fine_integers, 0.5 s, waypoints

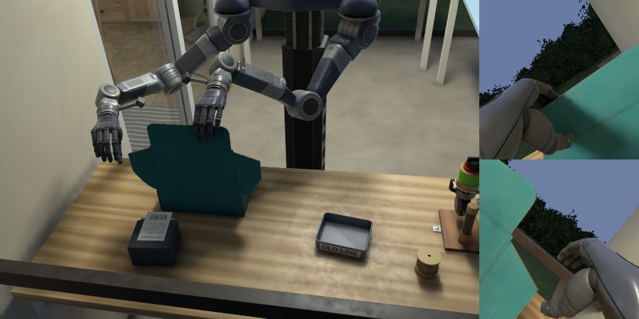R 677 -390 236, 59 31 -74, 66 34 67, 73, tips 15 3 124, 21 91 125, 4 90 125, -12 91 122, -28 91 108. L 615 -140 296, 57 5 -82, -81 -8 -58, 46, tips 15 -16 124, 21 -77 125, 4 -77 125, -12 -78 122, -28 -80 109. Camera 1606 329 1030, -75 -28 -60, -29 95 -9
67737,-39030,23590,13705,22460,8636,7266,1548,290,12419,2077,9064,12539,384,9049,12510,-1196,9127,12173,-2766,9148,10843,61525,-14010,29624,-19469,17720,-5649,4599,1509,-1642,12442,2124,-7749,12518,420,-7732,12500,-1228,-7845,12177,-2752,-8028,10940

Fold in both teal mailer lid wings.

67733,-39027,23590,13704,22461,8637,7317,1539,279,12416,2071,9058,12542,380,9028,12508,-1200,9106,12174,-2784,9229,10809,60716,-14076,27775,-17332,15781,-7833,4630,1522,-1624,12443,2120,-7754,12515,346,-7743,12500,-1231,-7826,12175,-2738,-8048,10934
